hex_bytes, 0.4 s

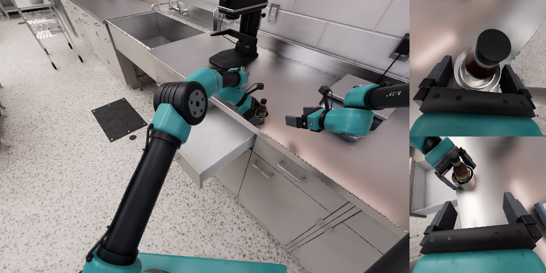R 372 475 546, -45 50 74, 86 0 52, 94. L 250 550 646, 80 57 -20, -25 0 -97, 94. Camera 762, 0 74 68, 100 0 0

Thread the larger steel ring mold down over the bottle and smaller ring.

80080080080080080000087C8184ED800800800000
